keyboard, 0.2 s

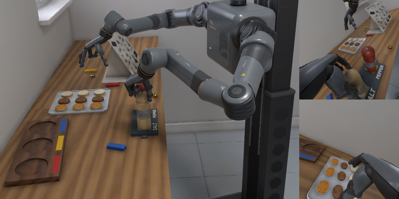R -289 565 1706, -1 98 -20, -98 2 17, 96, tips 17 -12 122, 29 105 124, 6 107 124, -13 40 66. L -68 608 1398, 12 98 17, 86 -2 -51, 35, tips 17 -9 124, 26 -77 125, 6 -45 63, -14 -42 57. Base. Camera 1610, -2 41 91, 100 6 0

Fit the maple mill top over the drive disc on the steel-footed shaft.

L> z2 thumb 0 2 0 index 0 -2 0
